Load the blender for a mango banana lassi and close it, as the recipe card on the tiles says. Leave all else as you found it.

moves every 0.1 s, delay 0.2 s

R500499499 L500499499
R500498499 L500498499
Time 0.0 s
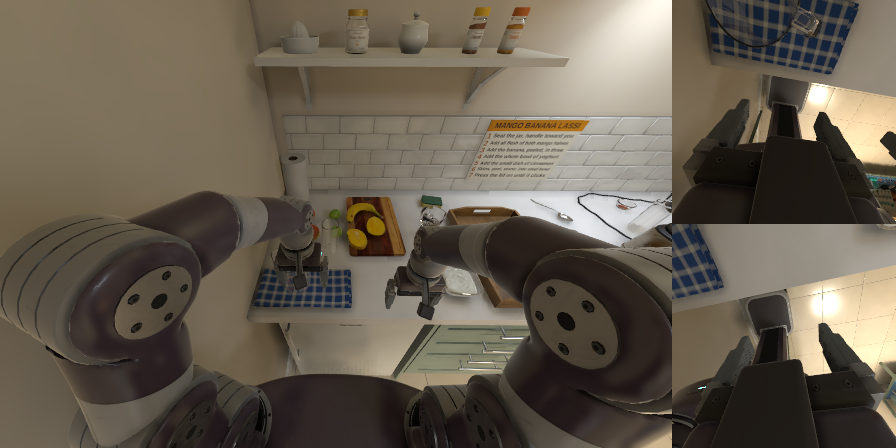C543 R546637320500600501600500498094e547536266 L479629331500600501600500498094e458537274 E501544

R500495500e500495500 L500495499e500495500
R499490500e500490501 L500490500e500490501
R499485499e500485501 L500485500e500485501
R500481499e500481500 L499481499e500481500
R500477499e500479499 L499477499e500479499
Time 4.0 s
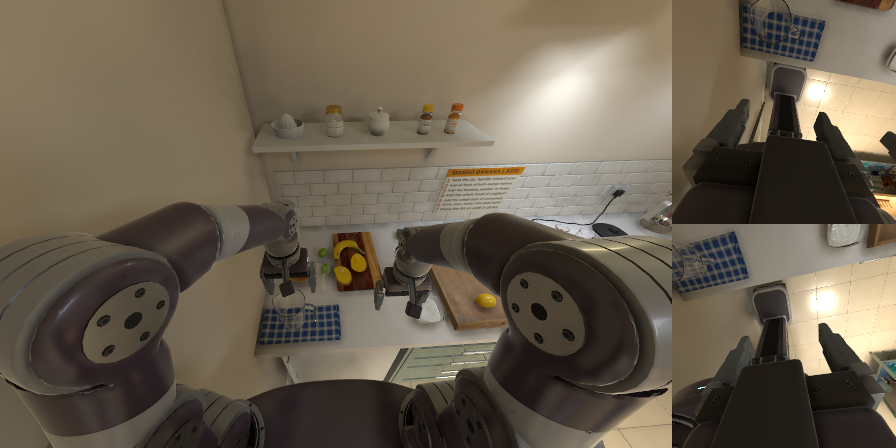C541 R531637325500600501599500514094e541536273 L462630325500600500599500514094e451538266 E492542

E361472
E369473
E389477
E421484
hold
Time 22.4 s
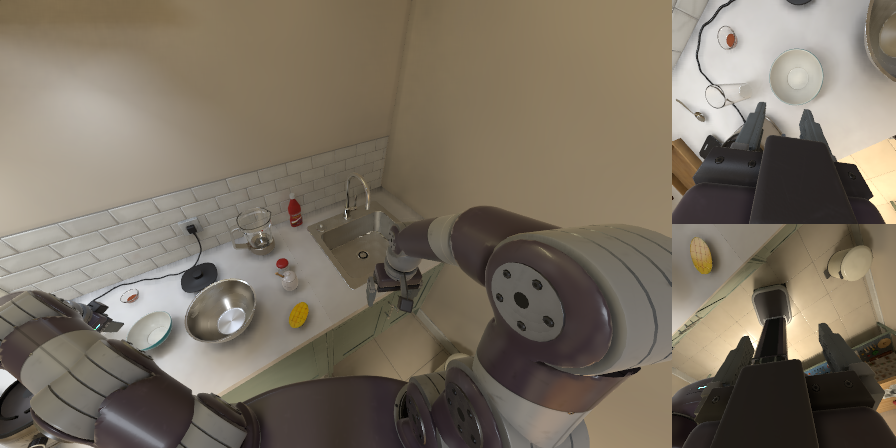C542 R535637324500600501599500510094e542536272 L320680325480593530590530467050e383587283 E494543

B500500480
B500500491
B500499490
B501499478
B501499463
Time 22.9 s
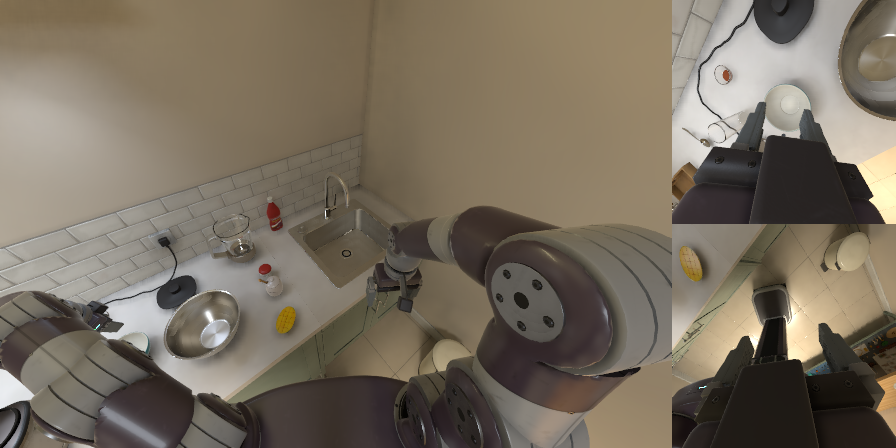C542 R535637325500600501599500510094e544536272 L320681325480593530590530467050e384587285 E494543

B501499451
B502499442
B502498435
B502498429
B502498426
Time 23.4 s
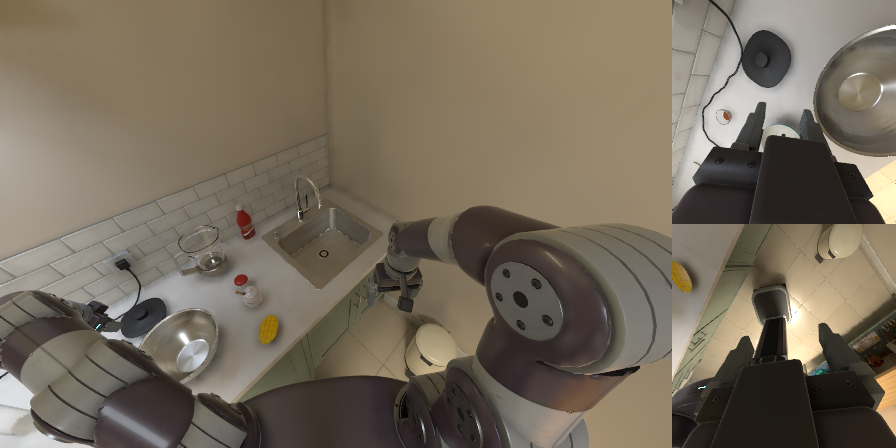C543 R535637324500600501599500510094e543536271 L320681325480593530590530467050e384587285 E494543

B502498428
B501498432
B501499437
B501499447
B501499458
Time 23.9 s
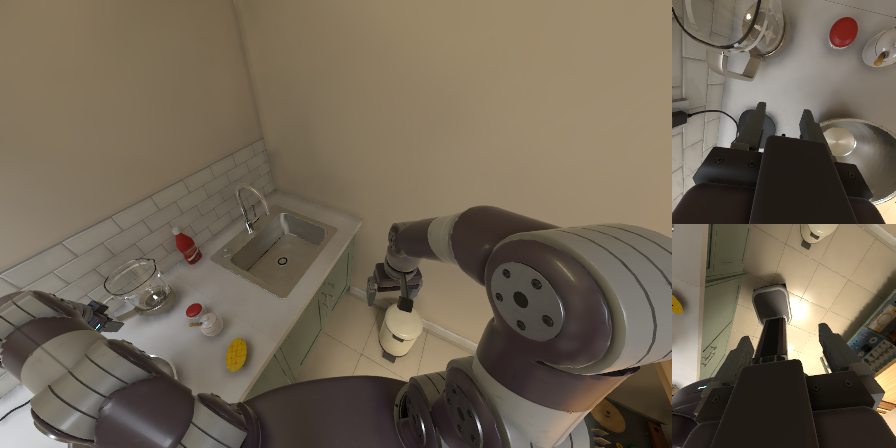C543 R535637324500600501599500510094e542536272 L320681325480593530590530467050e383587282 E494543

B501499471
B501499484
B503504495
B508515500
B516527501
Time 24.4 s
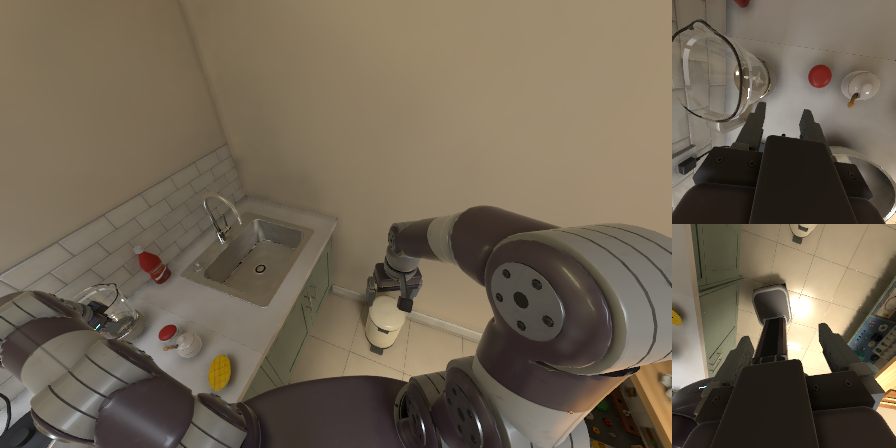C543 R535637324500600501599500510094e543536271 L320681325480593530590530467050e384587285 E494543

B521536501
B522538501
B519532500
B512520500
hold
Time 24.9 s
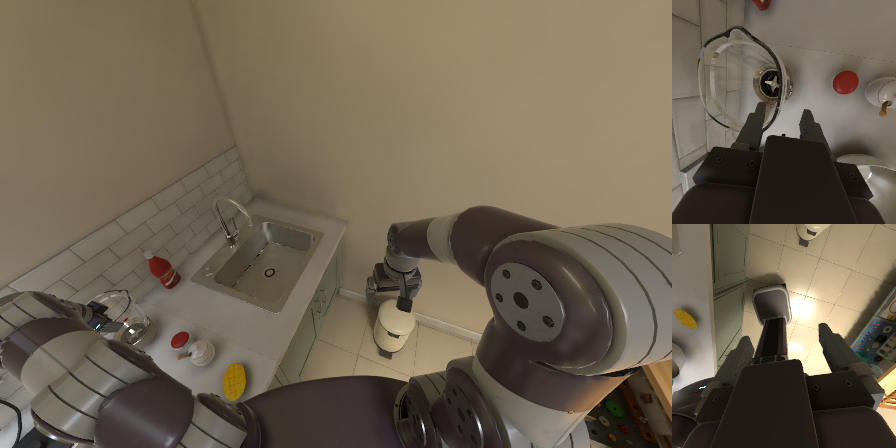C543 R536637324501600500599499510094e546536270 L321682325481594530590529467050e387587284 E494543

hold
hold
hold
hold
hold
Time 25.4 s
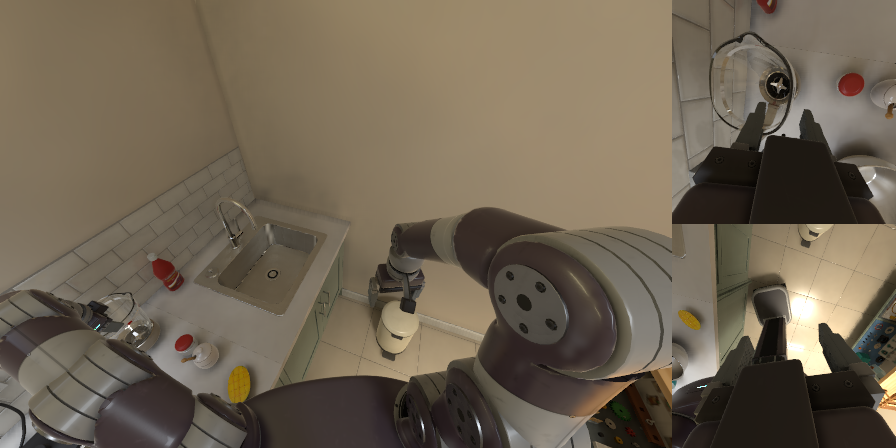C542 R534637325500600501599500510094e540536273 L319679326479593530589530467050e381586287 E494543

hold
hold
hold
hold
L503511501499500498500
